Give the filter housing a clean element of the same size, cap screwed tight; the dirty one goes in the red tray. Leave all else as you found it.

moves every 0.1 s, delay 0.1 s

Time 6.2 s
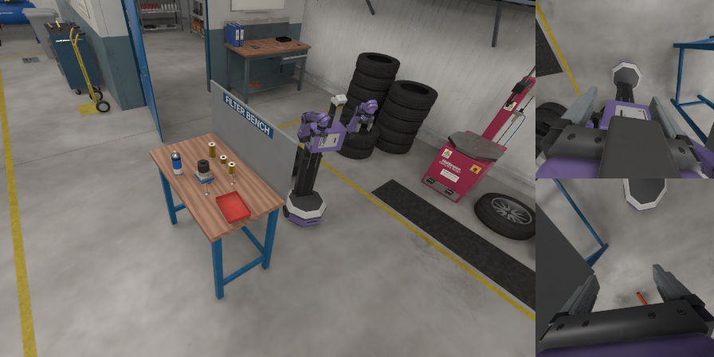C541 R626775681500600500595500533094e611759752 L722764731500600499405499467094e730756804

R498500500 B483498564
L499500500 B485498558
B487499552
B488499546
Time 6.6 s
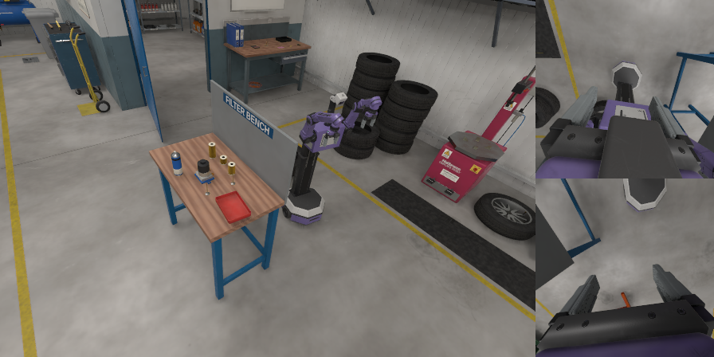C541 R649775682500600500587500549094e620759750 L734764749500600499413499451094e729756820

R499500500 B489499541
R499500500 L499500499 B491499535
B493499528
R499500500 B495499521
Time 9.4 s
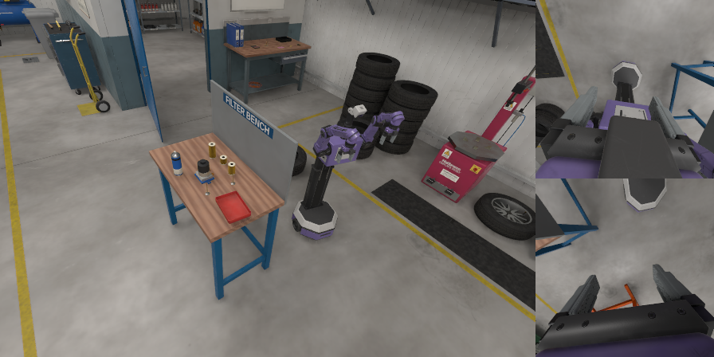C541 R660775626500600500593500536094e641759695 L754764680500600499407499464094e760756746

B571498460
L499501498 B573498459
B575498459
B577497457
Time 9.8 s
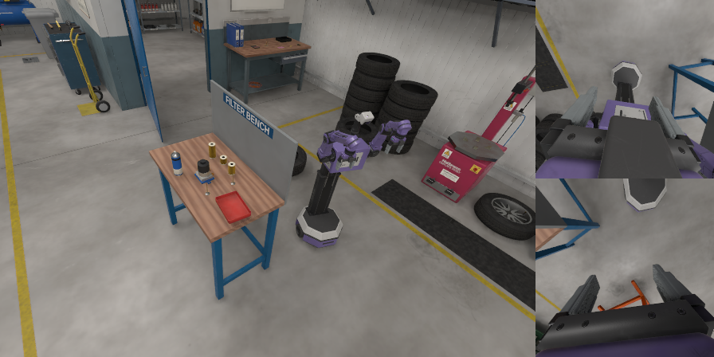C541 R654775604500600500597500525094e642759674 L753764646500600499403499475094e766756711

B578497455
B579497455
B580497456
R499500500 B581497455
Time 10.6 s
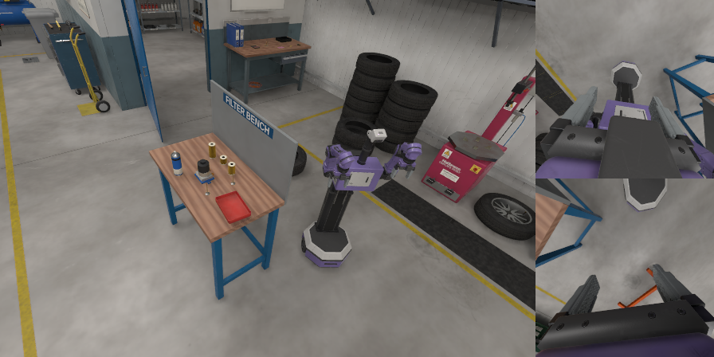C541 R630775557500600500600500501094e636759628 L737764574499600499400499499094e765756633

B584496454
B583496456
B584496455
B583496455
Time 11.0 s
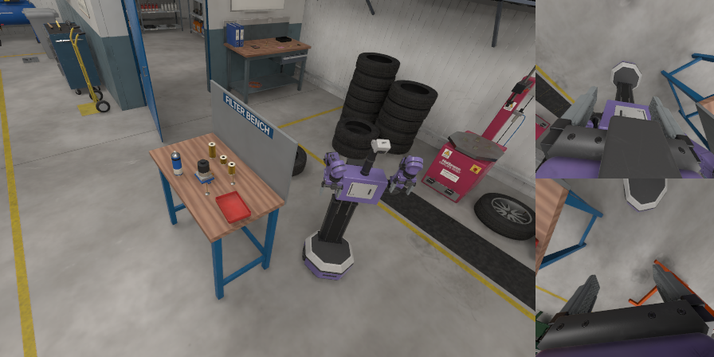C541 R613775536500600500599500487094e628759606 L721764538499600499401500512094e757756593

B583496456
B581496456
B581497457
B579497457
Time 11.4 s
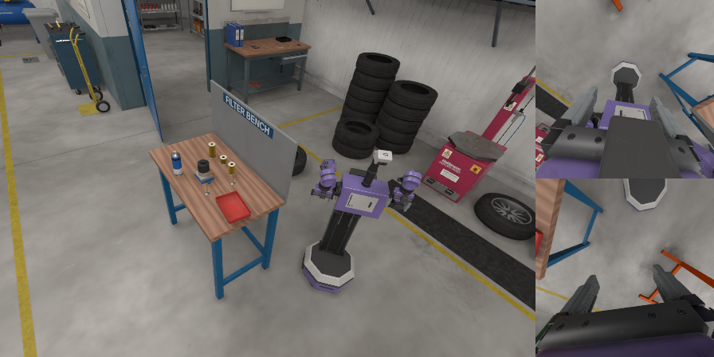C541 R594775517500600500597500475094e618759584 L702764505499600499403499525094e744756556

B578497457
B576496457
B575497460
B574497461
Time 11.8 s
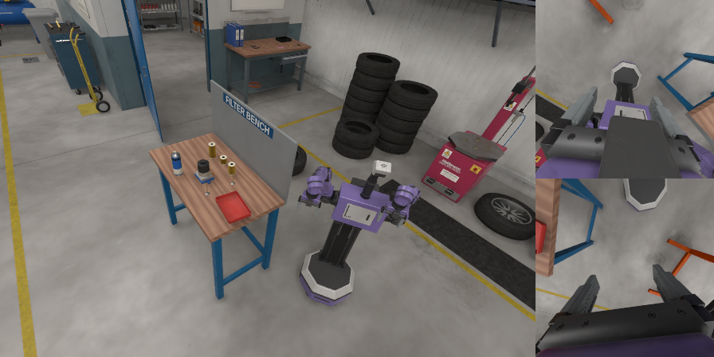C541 R574775501500600500593500463094e606759566 L679764477499600499407499537094e728756522

B572497463
B570497462
B567498465
B564498467
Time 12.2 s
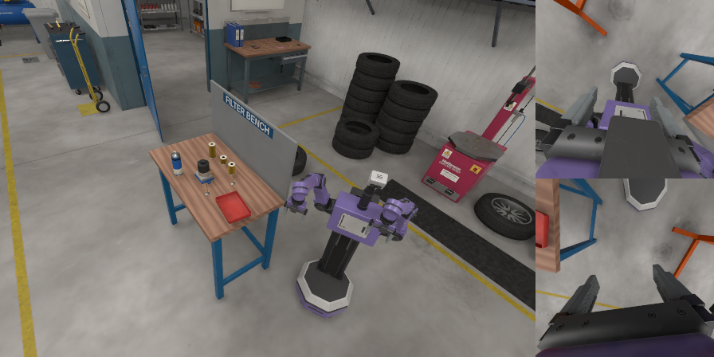C541 R554775489500600500589500453094e593759550 L656764453499600499411500546094e710756493

B562498467
B559498468
B557498470
B554498472
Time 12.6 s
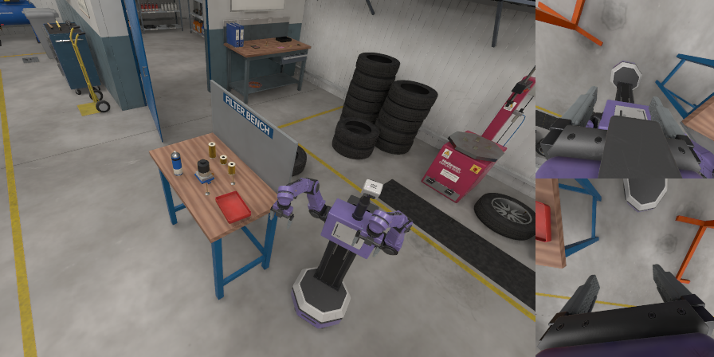C541 R536775481500600500584500445094e581759537 L634764435499600499416500555094e692756470

L501499501 B551499474
B547499476
B544499478
B541499478
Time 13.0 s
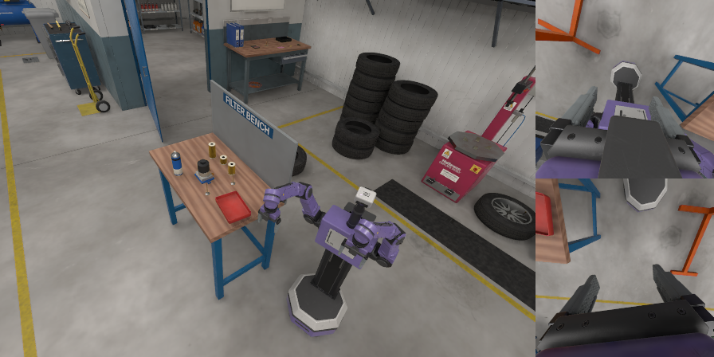C541 R520775475500600500579500439094e570759528 L615764422499600500421500561094e676756453

R501499501 B538499481
B535499483
B531499485
B527500488
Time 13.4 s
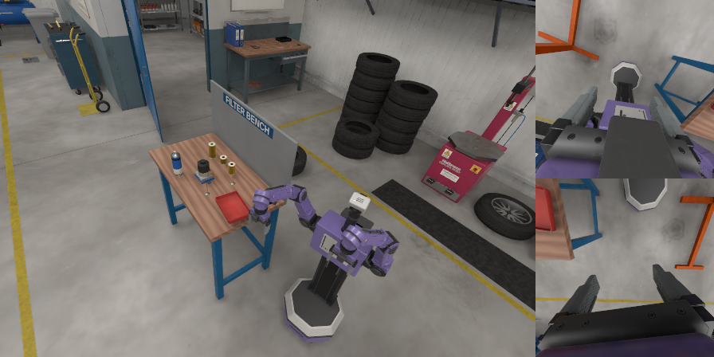C541 R509775471500600500576500435094e562759522 L600764413499600500424500565094e663756441

B523500489
R502499501 B520500490
B516500490
B512500493
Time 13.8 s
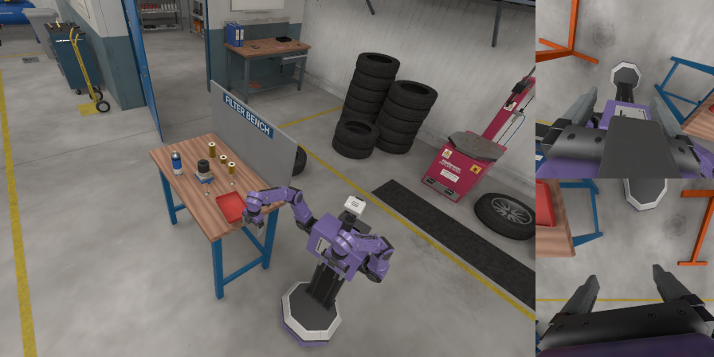C541 R502775469500600500573500432094e557759518 L591764408499600500426500568094e656756435

B508500495
B505500496
hold
hold
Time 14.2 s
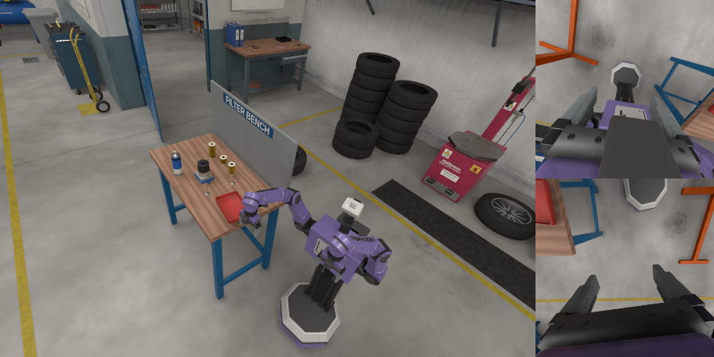C541 R499775468500600500573500432094e556759517 L588764406499600500427500568094e654756433

hold
hold
hold
hold
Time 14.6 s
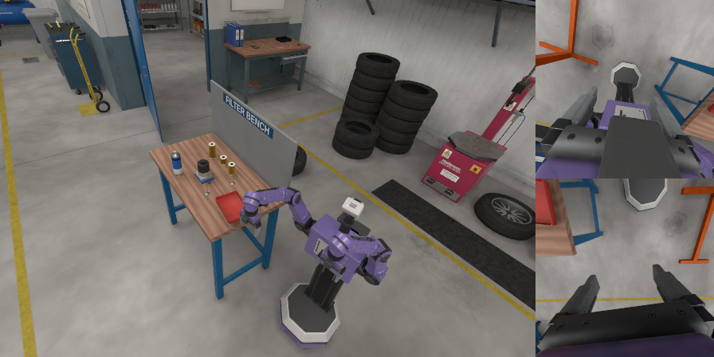C541 R500775469500600500573500431094e556759517 L589764407499600500427500569094e654756433

hold
L501500500
hold
hold
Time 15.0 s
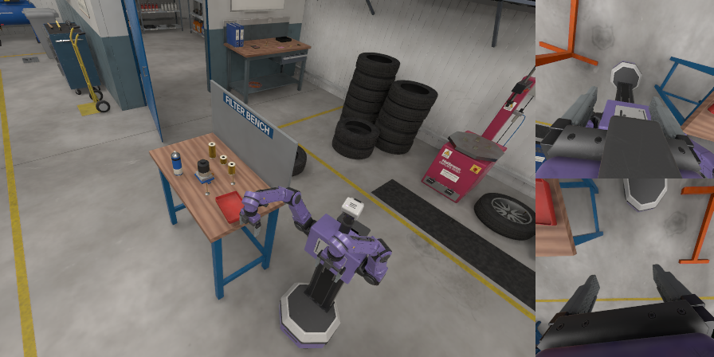C541 R499775469500600500573500431094e556759517 L588764407499600500427500569094e654756433

hold
hold
B502500499
B505500498
B509500496
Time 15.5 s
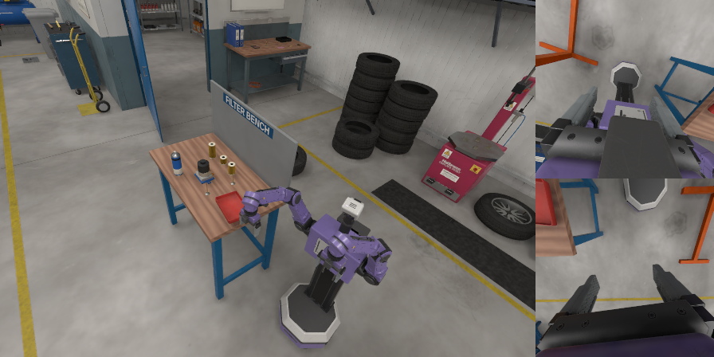C541 R499775469500600500572500431094e555759517 L588764407499600499427500569094e653756432

B513500494
B517500492
B520500491
B524500490
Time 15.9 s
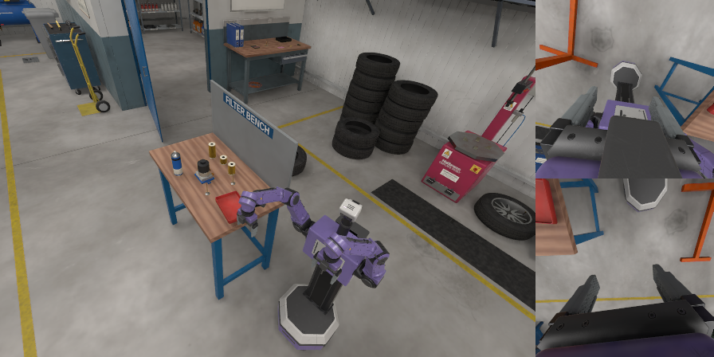C541 R494775467500600500571500429094e551759515 L581764403499600500429500570094e647756428

B528500488
B531500486
B534500484
B538499482
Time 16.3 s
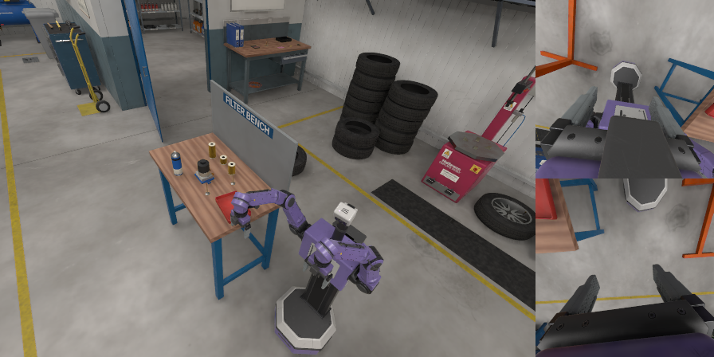C541 R485775465500600500568500427094e544759509 L570764397499600500432500573094e636756419

B542499480
B546499479
B549499478
B552499475
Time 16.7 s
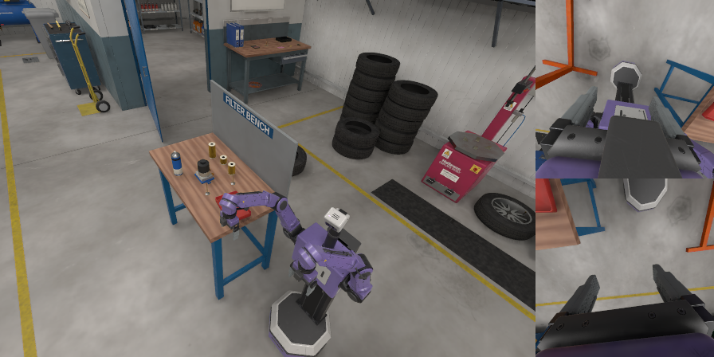C541 R471775461500600500564500423094e532759503 L551764389499600500436500577094e619756407

R499500500 B554499474
L499500501 B557499473
L499500501 B560498471
B563498469
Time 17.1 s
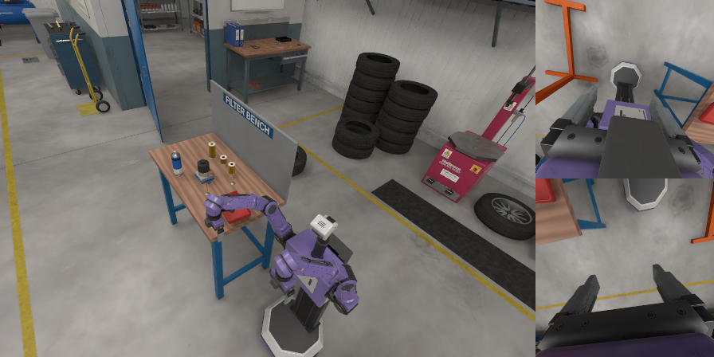C541 R452775459500600500558500418094e517759495 L527764381499600500442499582094e596756393

B565498469
B567498469
B570498467
B572498466
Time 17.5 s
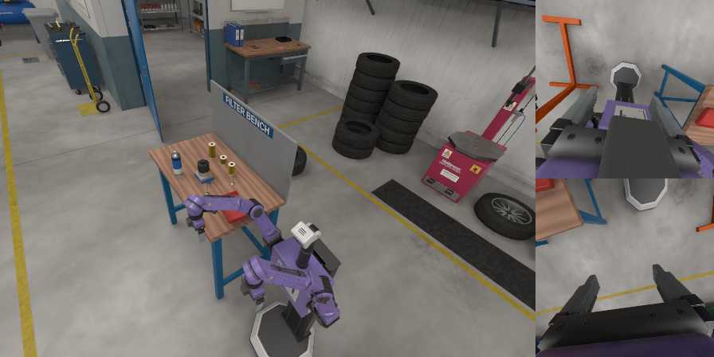C541 R430775457500600500550500414094e498759488 L498764373499600500450499586094e568756379

B574497465
B575497463
B577497463
B579497464
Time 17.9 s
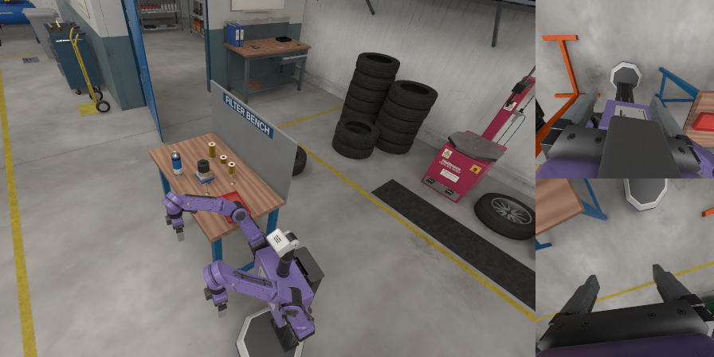C541 R406775458500600500541500409094e476759482 L465764367499600500459500591094e535756367

B580497463
B581497462
B581497462
B583497461
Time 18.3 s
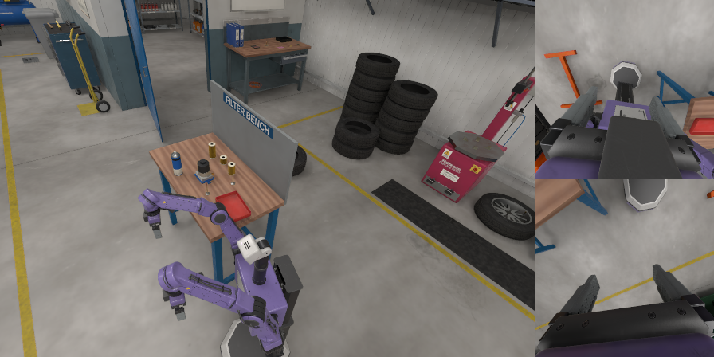C541 R380775462500600500531500405094e452759478 L428764365499600500469499595094e498756357

B583497461
B584497460
B583496460
B584497460
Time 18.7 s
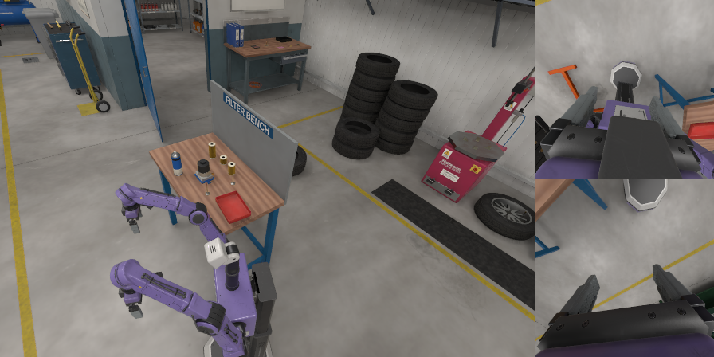C541 R353775468500600500520500402094e427759476 L391764367499600500480499598094e459756351

B583497461
B583497462
B583496460
B583497461
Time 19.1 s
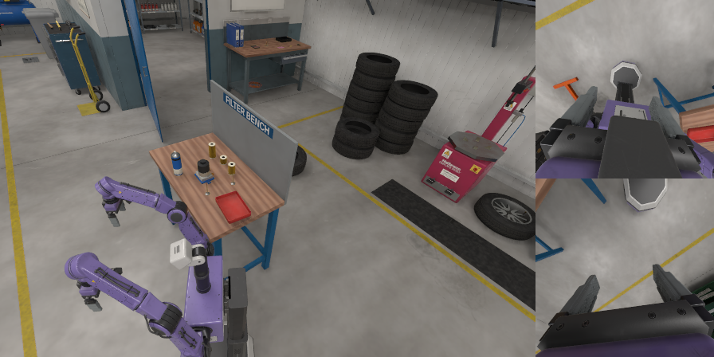C541 R328775478500600500509500400094e402759477 L354764373499600500491499600094e420756349

B581497463
R500501501 B580497463
B579497462
B578497464
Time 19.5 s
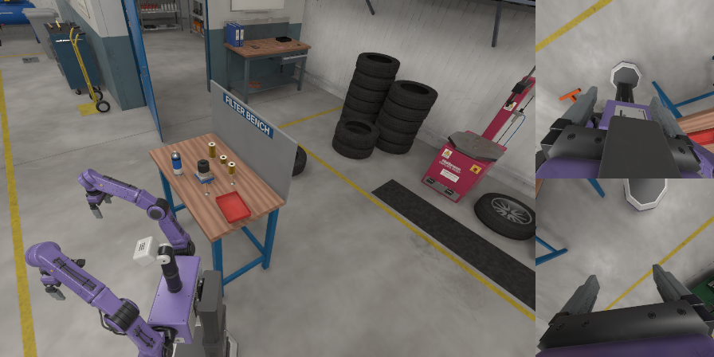C541 R307775488500600500500500400094e384759480 L322764381499600501500499600094e391756351

B576497465
B574497466
B572497467
B570498469
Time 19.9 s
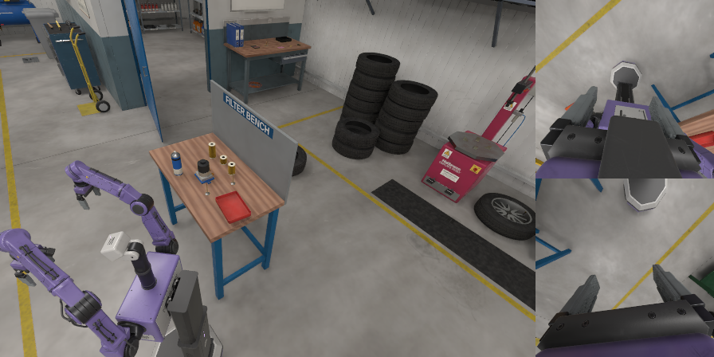C541 R283775503500600500488500401094e356759487 L287764395499600501512500599094e347756358

B569498470
B567498471
B564498470
B561498473
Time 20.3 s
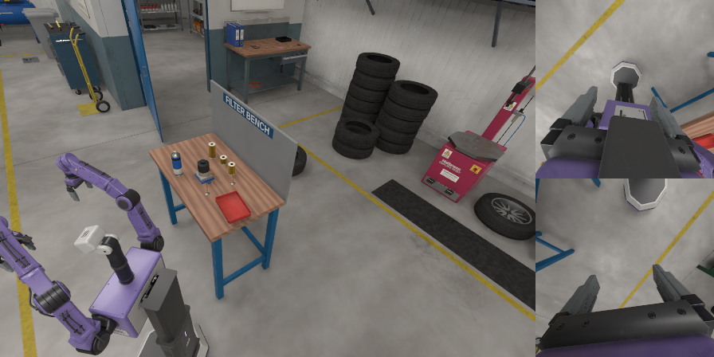C541 R266775517500600500479500402094e337759495 L260764409499600501520499598094e316756367

B558499475
B555499476
R501499499 B552499477
B549499477
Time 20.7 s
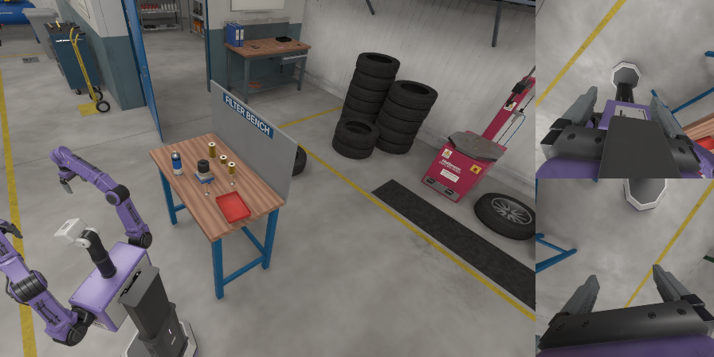C541 R253775529500600500472500404094e322759502 L238764422499600501528500596094e292756376

B547499479
B543499480
B540499482
L501499499 B536499485
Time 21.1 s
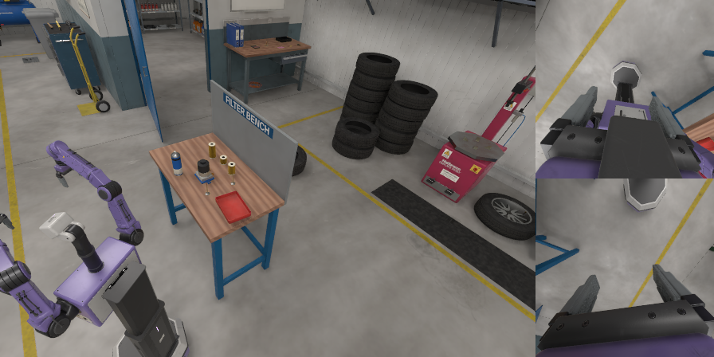C541 R243775540500600500467500406094e310759508 L222764434499600501533500594094e273756385

B533500487
B529500488
B525500489
L501500499 B522500489
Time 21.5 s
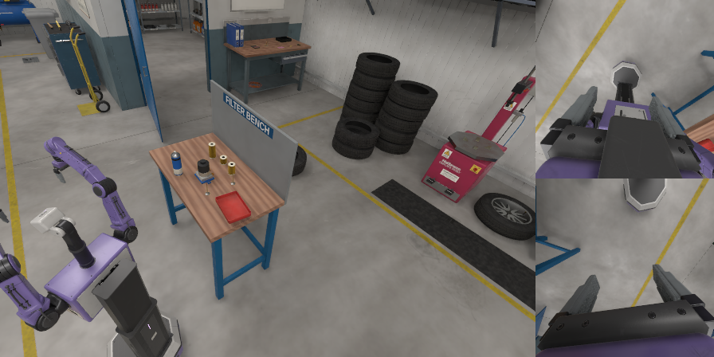C541 R236775547500600500463500407094e302759513 L211764442499600501537500593094e260756391

B518500491
B514500493
B510500494
B507500496
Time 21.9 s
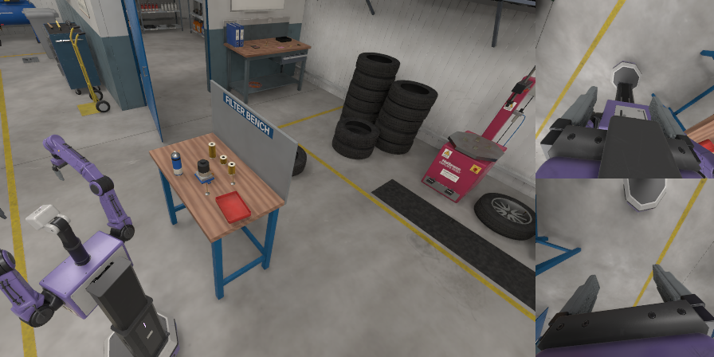C541 R232775551500600500462500408094e298759516 L206764446499600501538500592094e254756394

B503500496
B503500495
B506500490
B511500483
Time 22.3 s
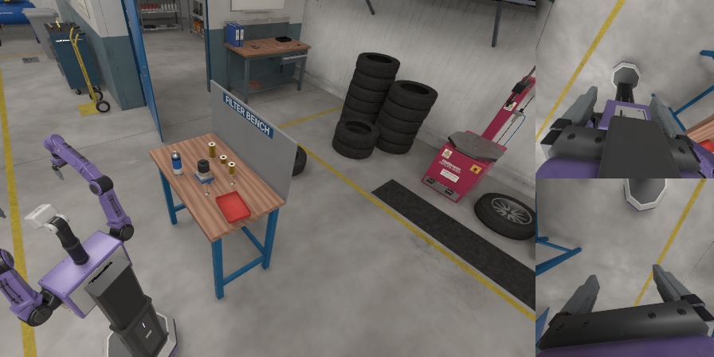C541 R233775552500600500460500408094e297759516 L205764447499600501540499592094e252756395

B516500476
L497501503 B521499470
B526499465
B531499460
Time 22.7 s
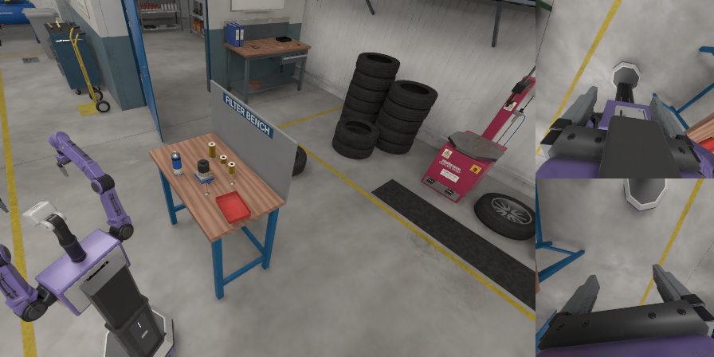C541 R236775562500600500453500412094e298759520 L200764460499600501547499588094e242756404

B535499454
R500500501 B539498446
B542498440
R501501502 B546497436
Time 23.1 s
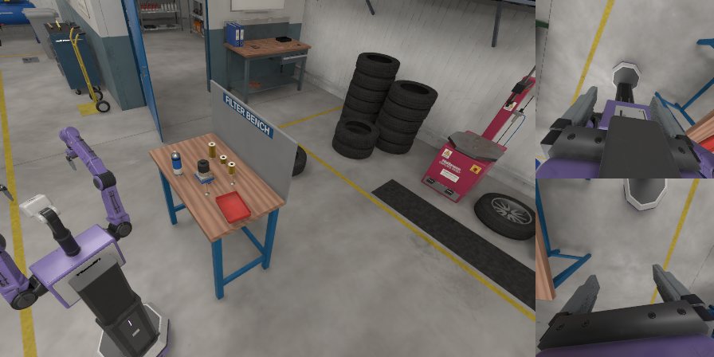C541 R243775577500600500441500419094e298759528 L192764482499600501559499581094e226756421

R501501502 L501500503 B550497431
B553496425
B556496422
B558496419
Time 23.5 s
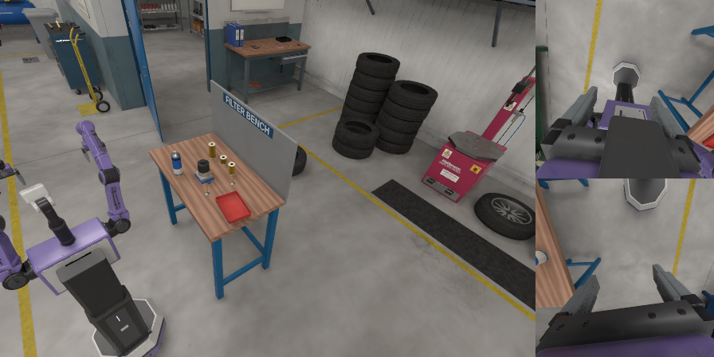C541 R257775598500600500426500433094e301759538 L187764515500600501574499567094e208756448

R502500501 B561495417
B562495412
B564494410
L502500501 B565494410
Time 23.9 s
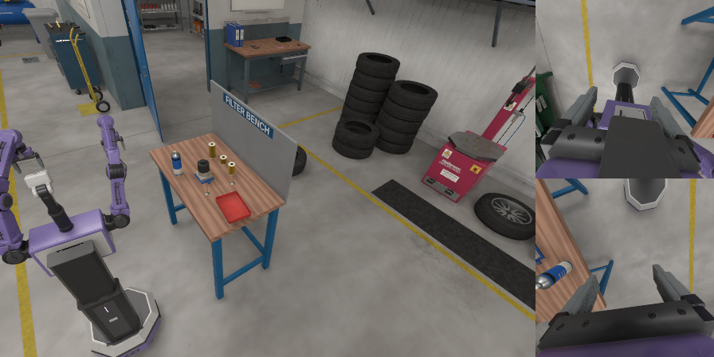C541 R277775618500600500412500453094e306759549 L190764554500600501588499547094e194756484

B566494409
B566494409
B566494409
B565494409
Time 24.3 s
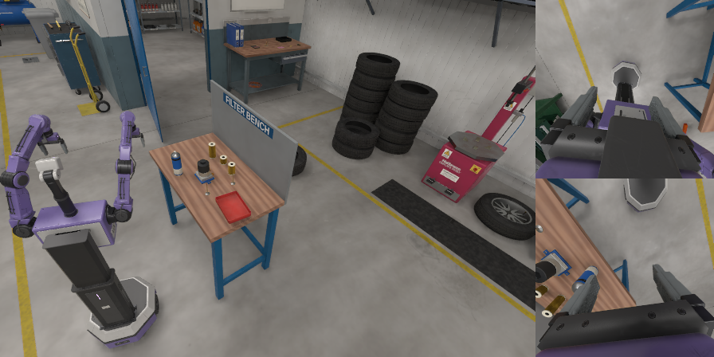C541 R304775633500600500403500477094e314759559 L204764594500600501597499523094e190756525

B565494410
B564494411
B562494414
B560494417
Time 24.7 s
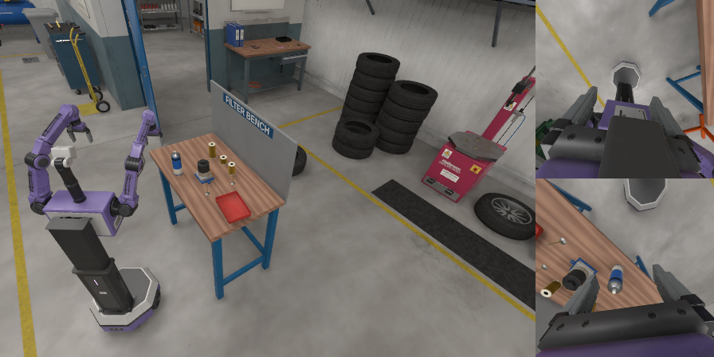C541 R334775641500600500400500502094e325759567 L226764628501600501600499498094e196756564

B558495421
B556495425
R500500499 B553496429
B550496433
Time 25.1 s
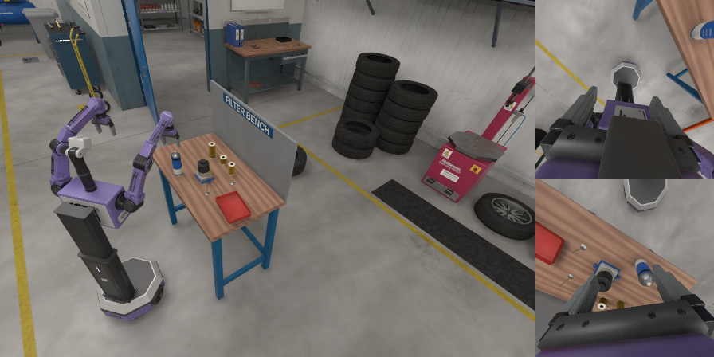C541 R361775641500600500403500525094e336759571 L253764652501600501597500475094e209756598

B546496440
B542497444
B539497451
B535498457
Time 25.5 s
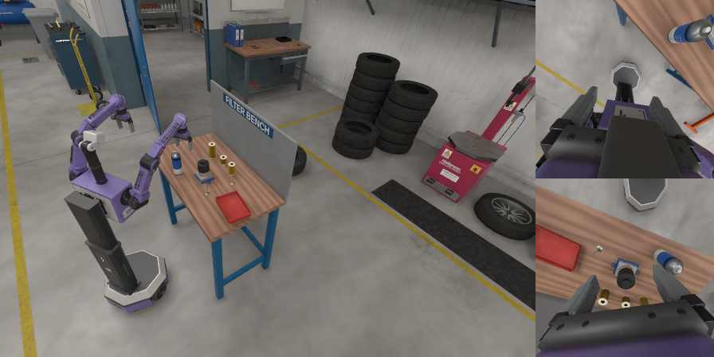C541 R382775637500600500409500541094e344759572 L278764667501600501591500459094e224756620

L498499499 B530498463
R499500500 B525499471
R498499500 B521499477
B517499482
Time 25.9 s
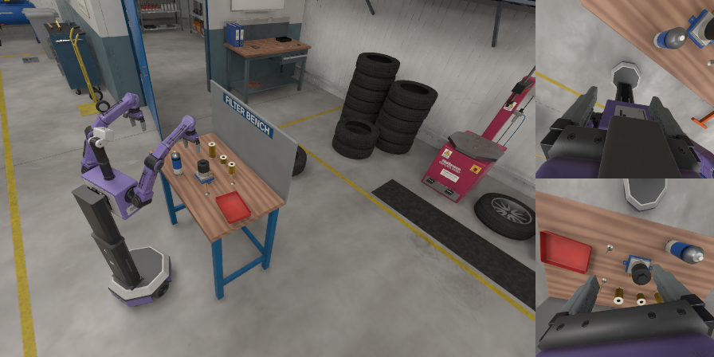C541 R394775633500600500414500550094e350759573 L293764674501600501586500450094e235756633

B512499487
R498499500 L498500499 B507499493
hold
hold
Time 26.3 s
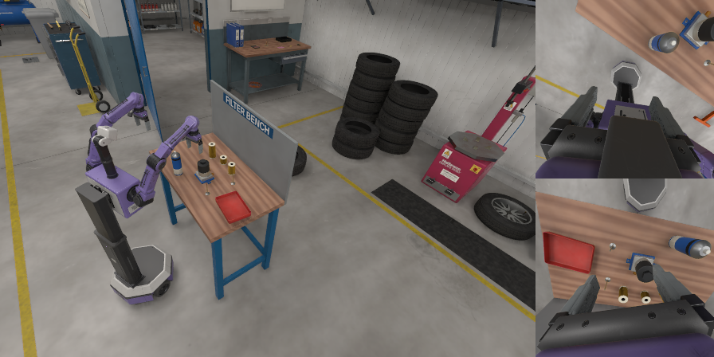C541 R397775634500600500415500552094e352759574 L297764676501600500585500448094e238756637

R498499499
hold
hold
hold
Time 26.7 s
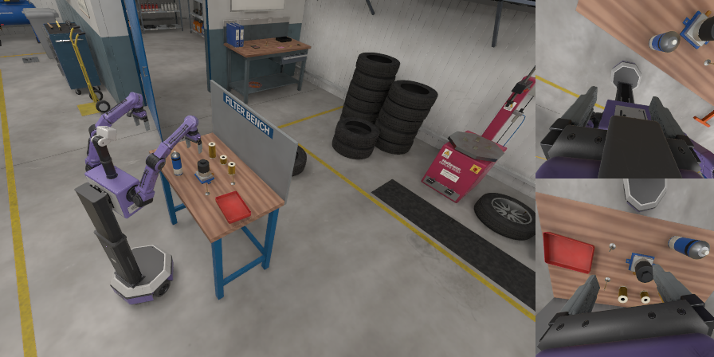C541 R396775633500600500415500552094e351759574 L297764675501600501585499448094e238756636

hold
hold
hold
B502500498
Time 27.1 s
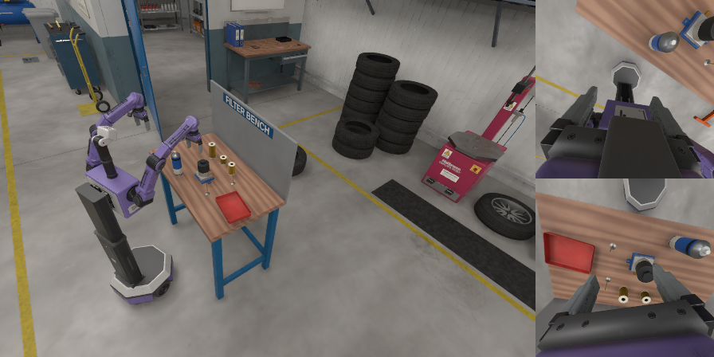C541 R397775633500600500415500553094e352759574 L297764675501600501585500447094e238756637

B508500489
B518500475
R503501501 B529499461
L506501502 B538499451
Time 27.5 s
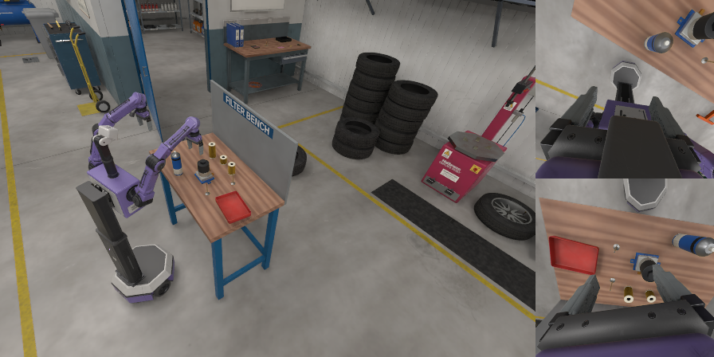C541 R403774627501600500419500559094e355759572 L307764677501600501581499441094e247756643

R505503502 L506502503 B546498442
R503502501 B551498433
B554497428
L501500498 B553497427
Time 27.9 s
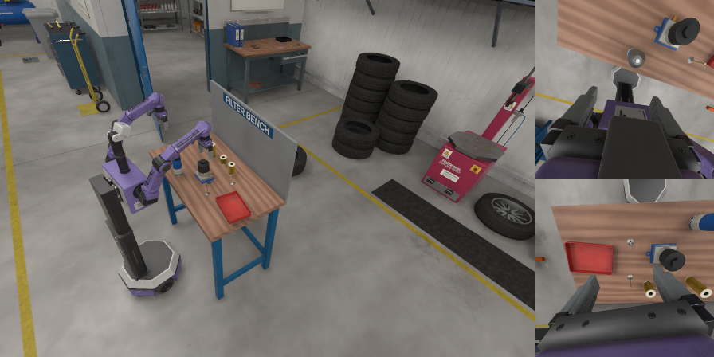C541 R423775616500600500432500573094e364759570 L339764683501600500568499427094e272756661

B550498429
B545498436
B538499445
B529499458
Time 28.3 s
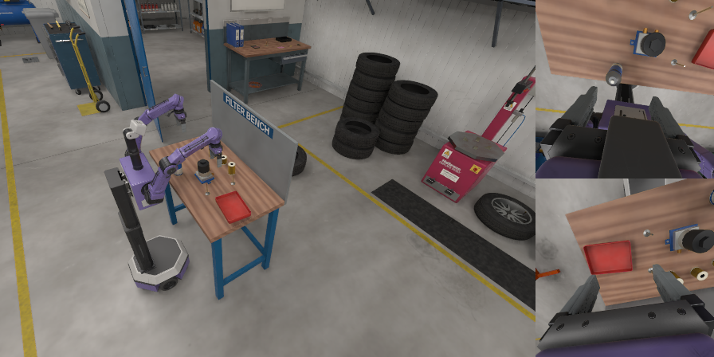C541 R440775599500600500447500585094e373759566 L370765681501600500553500415094e299756672

L496498500 B518500475
R496498500 B508500489
R495498501 L494498501
hold
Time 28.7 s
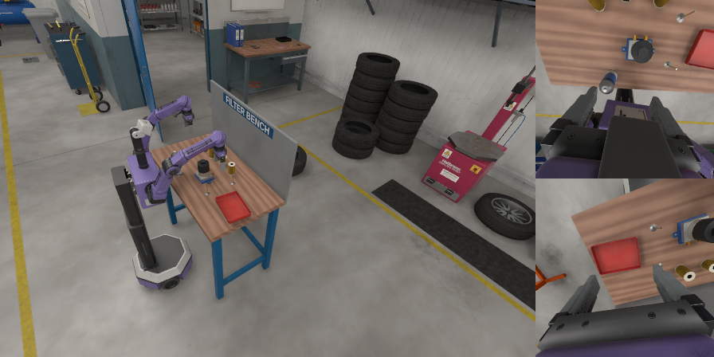C541 R444775596500600500450500587094e375759565 L376764681501600500550500413094e306756675

hold
R501500500
hold
hold
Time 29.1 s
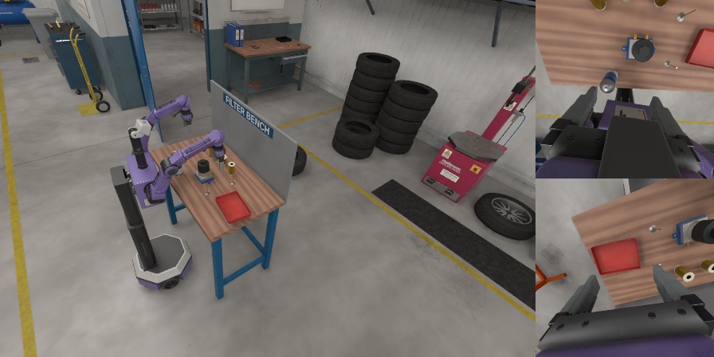C541 R443775595500600500450500587094e375759565 L376764680501600500550500413094e306756674

hold
hold
R498501501500496499500 L499501500500504500500
R499504503501490498500 L502504499500510501500
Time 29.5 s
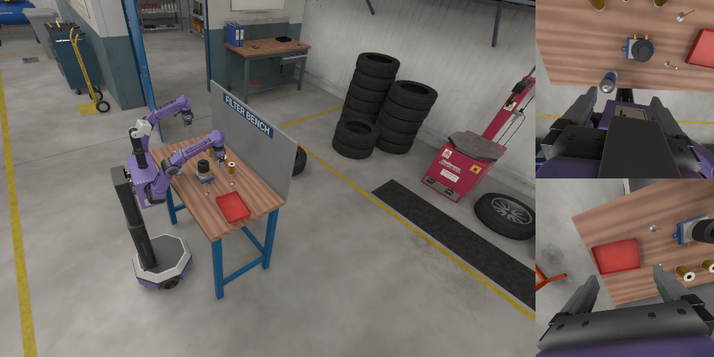C541 R443775595500600500450500587094e375759565 L376764680501600500550500413094e306756674

R499508505501480496500 L505509499500520501500
R498512508502469494500 L506514498500530501500
R495517511502457492500 L508519498500542500500
R493521514502446490500e500506455 L509523498500552500500
